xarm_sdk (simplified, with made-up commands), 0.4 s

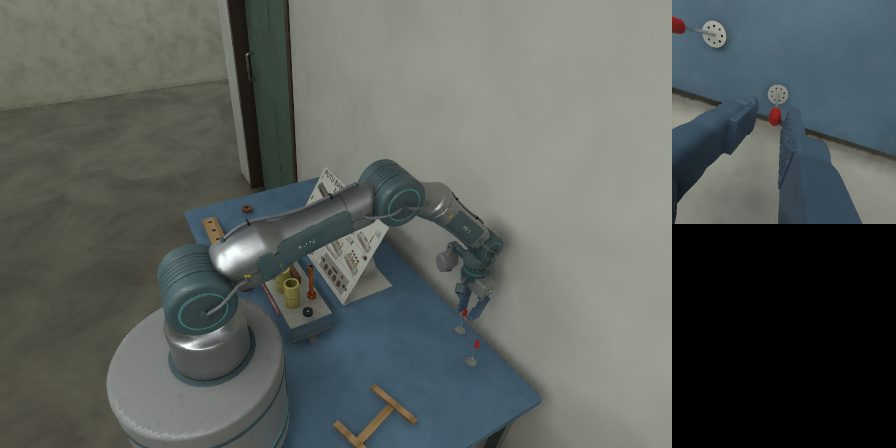R 729 -43 92, 0 0 -100, -3 100 0, 26. Base. Camera -7 -583 1009, 39 70 -60, 88 -48 1
arm.set_servo_cartesian([728.6, -42.6, 92.5, 179.9, 0.0, -178.4])
arm.set_gripper_position(243)
base.move(0.0, 0.0, 0.0)

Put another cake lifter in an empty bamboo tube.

arm.set_servo_cartesian([728.9, -46.5, 85.7, 179.9, 0.1, -178.4])
